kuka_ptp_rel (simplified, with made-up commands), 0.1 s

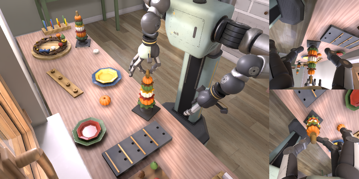R joints 134 3 -109 98 -68 40 -136, 451 46 276, 1 -2 -100, 79 -61 2, 14, tips 0 -19 144, 23 78 145, 0 13 146, -23 78 145. L joints 107 86 -96 130 -71 24 -27, 404 279 181, 10 -49 -87, 98 21 -1, 60, tips 0 40 145, 23 -102 129, 0 -38 147, -23 -103 129. Torso joints 662. Base. Camera 977 560 839, -48 -55 -68, -75 66 -1

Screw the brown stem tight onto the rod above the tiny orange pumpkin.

R: PTP_REL {A1 -0.20, A2 0.05, A3 -0.03, A4 0.18, A5 0.11, A6 -0.27, A7 0.15}
R: GRIP(0.0)
L: GRIP(61.2)
